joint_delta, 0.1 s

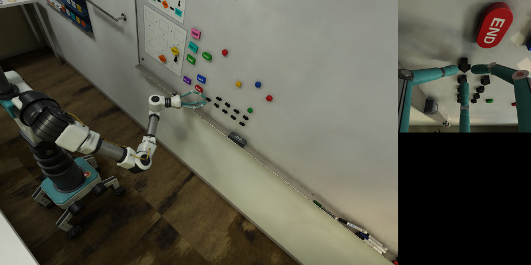R joints 40 41 -44 95 -42 -76 114, 764 -439 971, 77 -64 4, -32 -32 89, 24, tips 0 -18 200, 16 9 200, -16 9 199. Torso joints 254. Base. Camera -44 -821 1819, 56 24 -79, 60 -78 19

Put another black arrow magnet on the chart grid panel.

R517491503467506523504501t500499500i499500500m500500501
